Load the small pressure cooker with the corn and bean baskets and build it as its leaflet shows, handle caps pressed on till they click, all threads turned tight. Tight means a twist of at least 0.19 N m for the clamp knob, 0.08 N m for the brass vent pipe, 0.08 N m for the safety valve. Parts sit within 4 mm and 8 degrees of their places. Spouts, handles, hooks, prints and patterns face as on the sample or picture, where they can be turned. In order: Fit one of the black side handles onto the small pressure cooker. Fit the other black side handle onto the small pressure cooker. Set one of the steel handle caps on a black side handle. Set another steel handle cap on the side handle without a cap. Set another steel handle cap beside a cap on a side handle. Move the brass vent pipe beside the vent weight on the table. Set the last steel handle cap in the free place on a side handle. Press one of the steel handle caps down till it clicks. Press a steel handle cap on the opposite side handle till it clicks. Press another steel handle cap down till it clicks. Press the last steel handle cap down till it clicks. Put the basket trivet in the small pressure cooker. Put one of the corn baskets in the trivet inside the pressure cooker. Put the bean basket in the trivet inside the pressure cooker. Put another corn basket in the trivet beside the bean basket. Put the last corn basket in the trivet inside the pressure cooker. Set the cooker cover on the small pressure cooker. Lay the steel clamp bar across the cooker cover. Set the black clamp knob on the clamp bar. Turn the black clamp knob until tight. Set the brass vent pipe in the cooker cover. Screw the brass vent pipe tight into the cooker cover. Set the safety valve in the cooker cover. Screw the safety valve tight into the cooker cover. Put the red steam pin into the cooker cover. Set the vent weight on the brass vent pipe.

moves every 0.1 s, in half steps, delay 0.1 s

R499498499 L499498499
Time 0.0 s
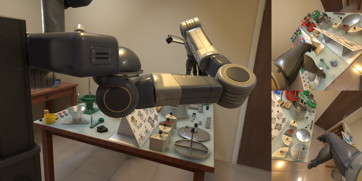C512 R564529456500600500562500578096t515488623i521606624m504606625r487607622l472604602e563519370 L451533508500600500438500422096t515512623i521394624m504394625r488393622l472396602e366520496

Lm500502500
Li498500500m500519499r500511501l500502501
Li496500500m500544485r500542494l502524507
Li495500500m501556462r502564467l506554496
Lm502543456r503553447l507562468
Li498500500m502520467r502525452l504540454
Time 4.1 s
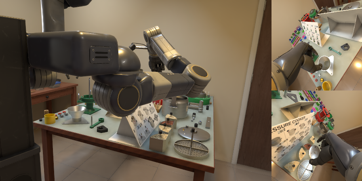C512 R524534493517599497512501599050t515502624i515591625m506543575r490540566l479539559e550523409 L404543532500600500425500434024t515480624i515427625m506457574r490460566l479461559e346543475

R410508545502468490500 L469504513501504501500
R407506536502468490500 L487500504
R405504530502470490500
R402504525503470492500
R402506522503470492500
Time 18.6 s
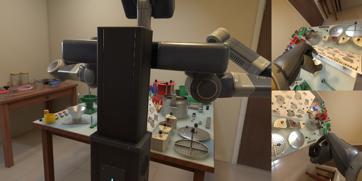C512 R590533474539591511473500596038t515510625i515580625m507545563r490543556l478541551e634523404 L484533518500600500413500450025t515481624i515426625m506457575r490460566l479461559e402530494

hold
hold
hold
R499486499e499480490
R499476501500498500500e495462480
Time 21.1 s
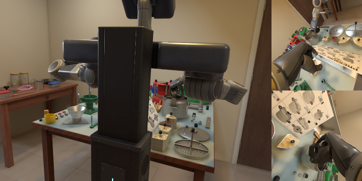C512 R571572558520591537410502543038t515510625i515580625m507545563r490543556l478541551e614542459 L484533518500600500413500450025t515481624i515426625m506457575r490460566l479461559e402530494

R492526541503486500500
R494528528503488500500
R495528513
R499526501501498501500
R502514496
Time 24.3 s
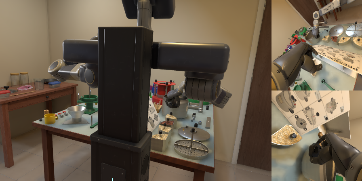C512 R570592569515590540405501532040t516509625i515581626m507545563r490543556l478541551e602549467 L484533518500600500413500450025t515481624i515426625m506457575r490460566l479461559e402530494

Rt500496500i500504500
Rt499494500i500508500m500499505r500499502l500499501
Rt499496500m500498507r500498506l501498505
Rt499499500m500498507r500499504l500499504
Rm500500506r500499503l500499503
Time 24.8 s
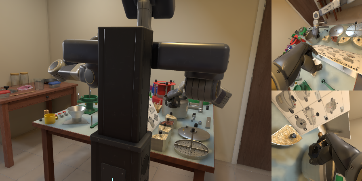C512 R570592569515590540405501532050t515502625i515590626m507544568r490541560l478540554e602549467 L484533518500600500413500450025t515481624i515426625m506457575r490460566l479461559e402530494

Rm500500505r500500502l500500502
hold
Rr500500502l501500502
Rr500500502
Rr500500502l500500502
R500496497r500500502l500500502
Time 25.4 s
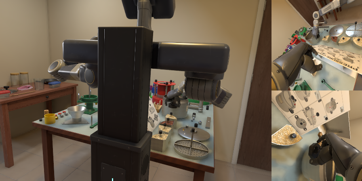C512 R570592569515590540405502532049t515503625i515590626m507543574r490541564l479539558e602549467 L484533518500600500413500450025t515481624i515426625m506457575r490460566l479461559e402530494

R500486497
R502474496
R502462493499504501500r500499501
R502454487497510503500
R506456472494512503500
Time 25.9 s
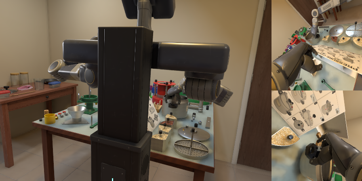C512 R570585568515591539406501534049t515503625i515590626m507543574r490541566l478539559e603547467 L484533518500600500413500450025t515481624i515426625m506457575r490460566l479461559e402530494

R512462455494514503500
R516462435493520504500e548486463
R519456421490522504500
R519452416490524507500
R520452414490524507500
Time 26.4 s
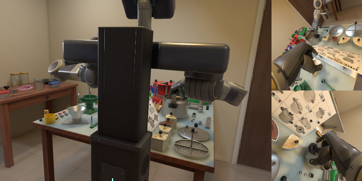C512 R573574552518594530413501550049t515503625i515590626m507543574r490540566l478539559e614543458 L484533518500600500413500450025t515481624i515426625m506457575r490460566l479461559e402530494

R520452414490524507500e541480447
R519452416490526507500e537476448
R520452414491526508500e532480447
R520452414491524508500e530482444
R520452414491524508500e525482445
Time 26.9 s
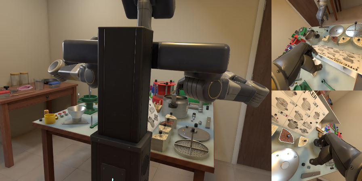C512 R580560526517597516430500571049t515503625i515590626m507543574r490540566l478539559e628538439 L484533518500600500413500450025t515481624i515426625m506457575r490460566l479461559e402530494

R520452414490524510500e522480445
R520452414491524511500e520482442
R520452414493524510500e517480440
R520452414493524510500e516482435
R520452414494524511500e510480435
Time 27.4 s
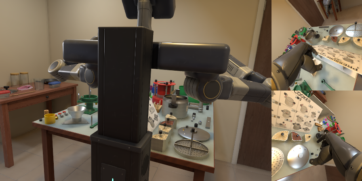C512 R585548504512599507446500584049t515503625i515590626m507543574r490540566l478539559e632534425 L484533518500600500413500450025t515481624i515426625m506457575r490460566l479461559e402530494

R520450414494524511500
R522450416494524511500
R519456421496522510500
R516460432496520510500
R511470451496514507500
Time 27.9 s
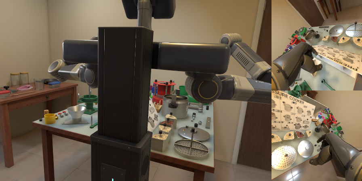C512 R590536481503600501467500594049t515503625i515590626m507543574r490540566l478539559e634530406 L484533518500600500413500450025t515481624i515426625m506457575r490460566l479461559e402530494

R506482469498508504500
R503490486
hold
hold
hold
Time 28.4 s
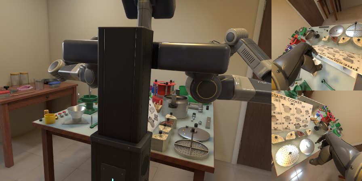C512 R591533476500600500472500596049t515503625i515590626m507543574r490540566l478539559e634529401 L484533518500600500413500450025t515481624i515426625m506457575r490460566l479461559e402530495

hold
hold
B500502500
B499507500
B498515500
R493498498 B497523500
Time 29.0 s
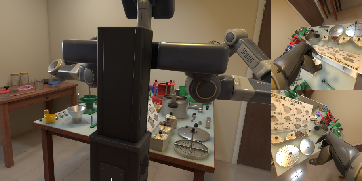C512 R590533476500600500472500596049t515503625i515590626m507543574r490540566l478539559e632529401 L483533518500600500413500450025t515481624i515426625m506457575r490460566l479461559e401530495

B496531500
B496538500
B495544500
B494550500
B493555500
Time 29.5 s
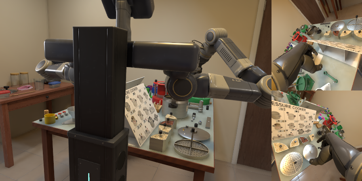C512 R567533482500600500472500596049t515503625i515590626m507543574r490540566l478539559e609529407 L460533525500600500413500450025t515481624i515426625m506457575r490460566l479461559e377530501

B493559500
B492562500
B492565500
B492567500
B492567500
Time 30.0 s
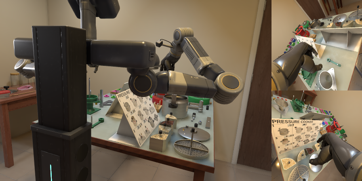C512 R532533491500600500472500596049t515503625i515590626m507543574r490540566l478539559e575529416 L425533534500600500413500450025t515481624i515426625m506457575r490460566l479461559e343530510

B492567500
B492567500
B492565500
B492561500
B493557500
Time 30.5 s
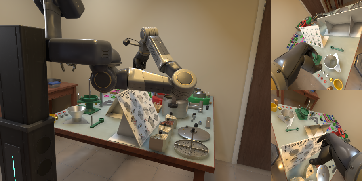C512 R500533500501600500472500596049t515503625i515590626m507543574r490540566l478539559e546529424 L393533543500600500413500450025t515481624i515426625m506457575r490460566l479461559e314530518

B494553500
B494548500
B495542500
B496535500
B497528500
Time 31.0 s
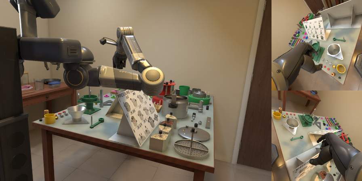C512 R473533507501600500472500596049t515503625i515590626m507543574r490540566l478539559e518529432 L366533550500600500413500450025t515481624i515426625m506457575r490460566l479461559e286530526

B497521500
B498514500
hold
B499504498
B497509493
